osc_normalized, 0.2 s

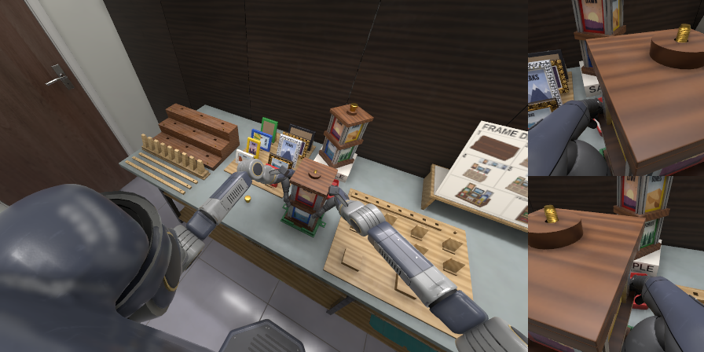R 584 76 139, 0 58 -81, 100 1 0, 96, tips 15 -21 118, 21 115 118, 4 115 121, -13 113 118, -29 110 98. L 583 173 137, -1 -57 -82, -100 1 0, 96, tips 15 21 118, 21 -116 117, 4 -115 120, -12 -113 118, -28 -109 99. Base. Head 30 48. Camera 102 40 780, 57 33 -75, 50 -87 0

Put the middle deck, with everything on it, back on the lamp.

[0.001, -0.001, -0.004, 0.000, 0.000, 0.000, -1.00, 0.008, -0.012, 0.000, 0.000, 0.017, -0.005, 0.001, 0.010, 0.002, 0.000, 0.000, 0.000, 0.000, 0.000, 0.000, -0.002, 0.001, -0.004, 0.003, -0.001, 0.006, -0.99, 0.010, 0.013, 0.000, 0.000, -0.021, -0.003, -0.004, -0.009, -0.002, 0.000, 0.000, 0.000, 0.000, 0.000, 0.000, 0.000, 0.000, 0.000, 0.000, 0.000]
